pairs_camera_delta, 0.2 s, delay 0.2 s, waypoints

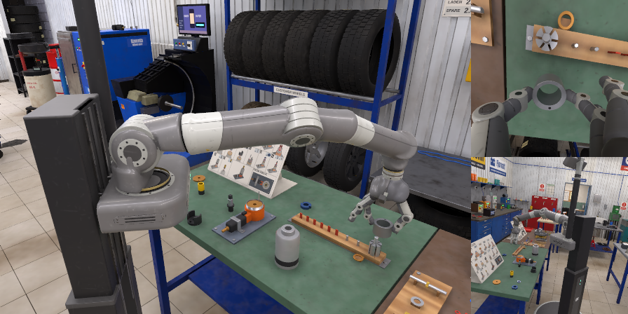R 496 221 1132, 2 91 40, -77 -24 59, 53, tips 0 -40 176, 30 96 176, 0 37 178, -30 95 176. Base. Camera 752, -2 -91 -40

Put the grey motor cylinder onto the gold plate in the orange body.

position x=-80 y=-46 z=+12 rotation rx=-0.1 ry=-0.8 rz=-0.2 grip=-14 thumb thumb_x=+0 thumb_y=+16 thumb_z=-3 index index_x=+0 index_y=-1 index_z=+1 middle middle_x=+0 middle_y=-23 middle_z=-6 ring ring_x=+0 ring_y=+0 ring_z=+0 | base forward=+1 left=+0 turn_left=+0.0
